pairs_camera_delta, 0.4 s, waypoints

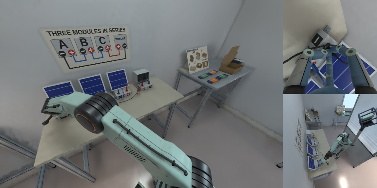R -581 120 674, -55 23 80, -47 -88 -8, 0, tips 0 -3 138, 11 3 143, -10 4 143. Base. Camera 1444, 0 -77 -63

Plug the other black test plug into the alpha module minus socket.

position x=+1 y=+11 z=+9 rotation rx=-0.4 ry=+0.5 rz=-0.5 grip=+17 thumb thumb_x=+0 thumb_y=+11 thumb_z=-8 index index_x=-29 index_y=-13 index_z=-24 middle middle_x=+28 middle_y=-14 middle_z=-23
